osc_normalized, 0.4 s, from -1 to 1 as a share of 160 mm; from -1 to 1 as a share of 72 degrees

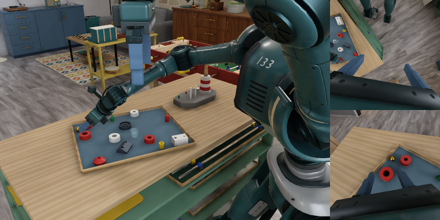R 680 -273 66, 68 -18 -71, -24 -97 1, 60. L 383 163 452, 0 0 -100, 0 100 0, 110. Base. Camera 308 679 622, 6 -89 -45, -100 -6 -1

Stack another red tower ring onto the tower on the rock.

[0.064, -0.014, -0.233, 0.000, 0.000, 0.000, -0.08, 0.000, 0.000, 0.000, 0.000, 0.000, 0.000, -1.00, 0.000, 0.000, 0.000]
